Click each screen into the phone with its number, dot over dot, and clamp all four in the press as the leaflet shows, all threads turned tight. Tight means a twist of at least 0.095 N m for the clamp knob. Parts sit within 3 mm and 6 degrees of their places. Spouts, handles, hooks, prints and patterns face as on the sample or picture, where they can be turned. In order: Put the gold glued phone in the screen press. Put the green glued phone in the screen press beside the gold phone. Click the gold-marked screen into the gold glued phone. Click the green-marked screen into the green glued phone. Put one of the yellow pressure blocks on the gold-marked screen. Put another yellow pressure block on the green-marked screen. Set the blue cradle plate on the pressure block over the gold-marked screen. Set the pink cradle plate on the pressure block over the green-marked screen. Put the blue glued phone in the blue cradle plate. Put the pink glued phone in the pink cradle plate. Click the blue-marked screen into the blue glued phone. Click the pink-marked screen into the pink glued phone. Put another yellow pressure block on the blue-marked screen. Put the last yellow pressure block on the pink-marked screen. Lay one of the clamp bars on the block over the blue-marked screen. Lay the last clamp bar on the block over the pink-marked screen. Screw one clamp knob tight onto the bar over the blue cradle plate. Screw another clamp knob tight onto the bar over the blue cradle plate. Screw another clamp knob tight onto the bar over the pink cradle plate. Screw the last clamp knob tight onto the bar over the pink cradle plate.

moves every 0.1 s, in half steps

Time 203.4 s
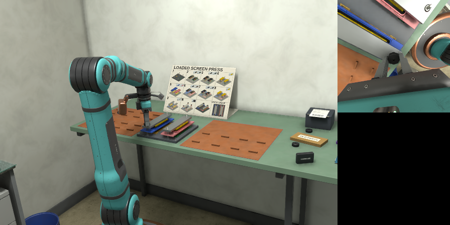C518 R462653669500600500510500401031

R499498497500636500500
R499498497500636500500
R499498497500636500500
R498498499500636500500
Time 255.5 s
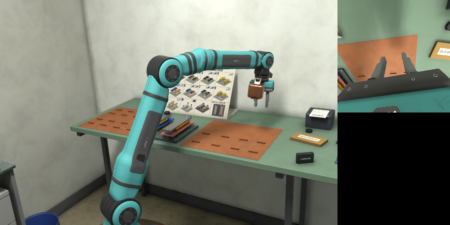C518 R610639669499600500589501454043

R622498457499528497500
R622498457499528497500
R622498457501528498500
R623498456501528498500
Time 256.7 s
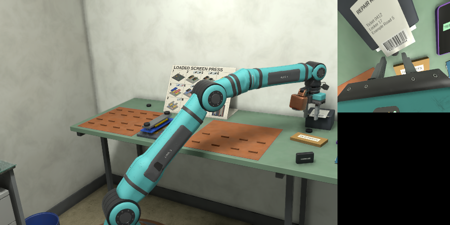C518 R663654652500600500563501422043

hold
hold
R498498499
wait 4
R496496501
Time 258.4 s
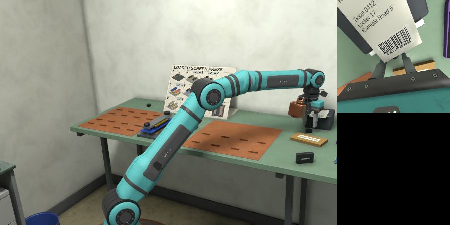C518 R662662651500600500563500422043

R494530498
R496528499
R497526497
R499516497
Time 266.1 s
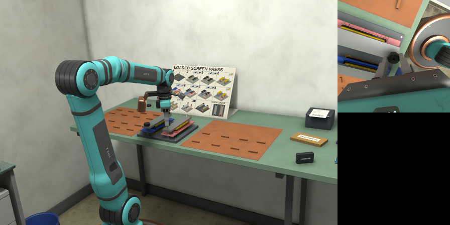C518 R489648653500600500509500400030

R499498497500368500500
R498498499498376499500
R498498499498412499500
hold
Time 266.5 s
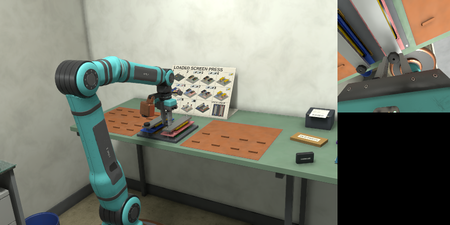C518 R488648653500600500573500432030

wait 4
R501498498
hold
R501500496
hold
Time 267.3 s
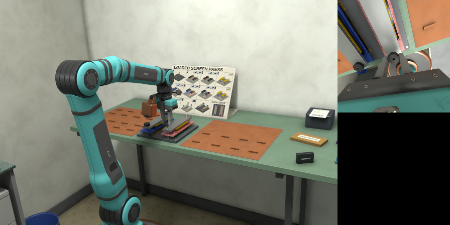C518 R489648653500600500576500436030

hold
hold
R500504500
R500508500
R500512500
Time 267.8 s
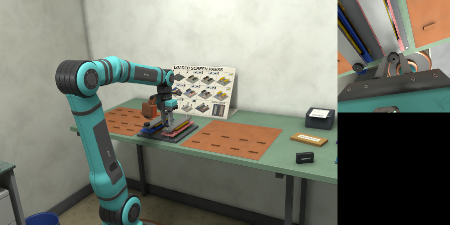C518 R489649653500600500576500436030

R498512499
R498512499
R498512499
hold
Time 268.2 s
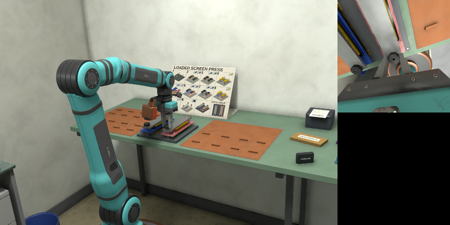C518 R489652653500600500576500436030

R501502498
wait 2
R498486499
R498474499
R498472499
R498470499
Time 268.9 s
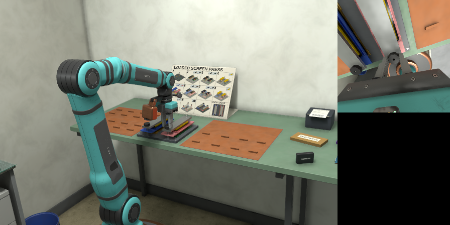C518 R489652653500600499576500436030

hold
hold
hold
R501500498
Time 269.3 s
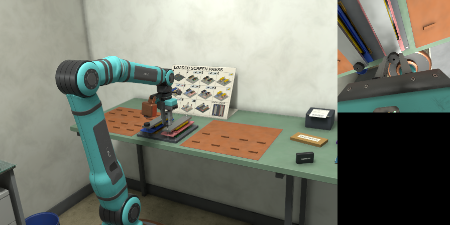C518 R489648653500600500576500436029

hold
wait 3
R501504498
R501510498
R501514498
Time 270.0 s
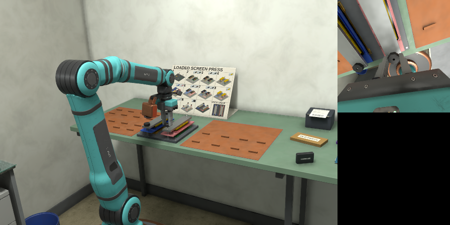C518 R489649653500600500576500436029

R499514497
R499512497
R499512497
R499506497
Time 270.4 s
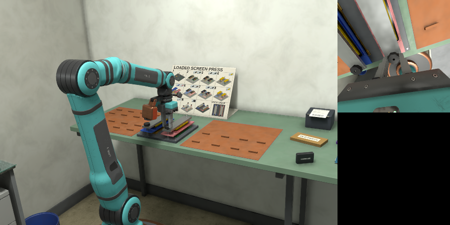C518 R489652653500600500576500436029

hold
hold
R501502498500512500500
R501502498500530500500
R499502497500568500500
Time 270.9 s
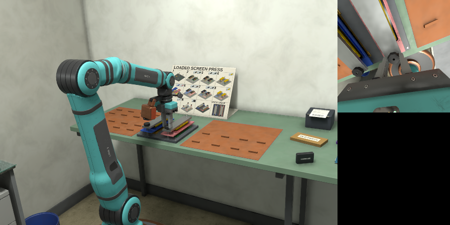C518 R489652653500600500569500428029

R499502497500604500500
R499502497500628500500
R499502497500636500500
R499502497500638500500
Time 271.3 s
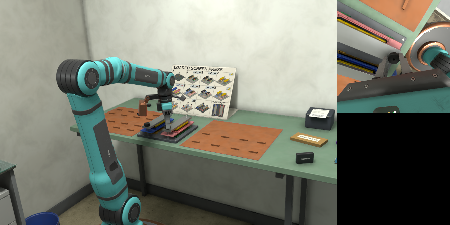C518 R489652653500600500502500400029

R499502497500638500500
R499500497501638498500
R499500497501638498500
R499500497500638500500
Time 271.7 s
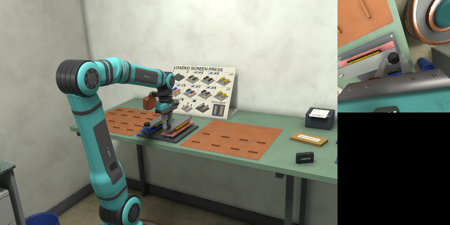C518 R489652653500600500427500432029

R499500497500638500500
R501500498500638500500
R500500500500638500500
R500500500500638500500
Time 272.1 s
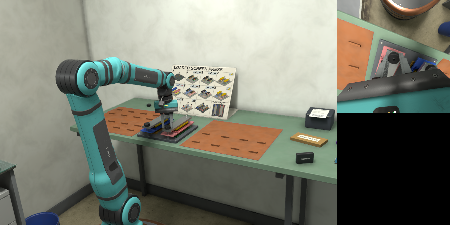C518 R489652653500600500400500509029

R500500500500638500500
R501500498500638500500
R501500498500638500500
R501500498500638500500
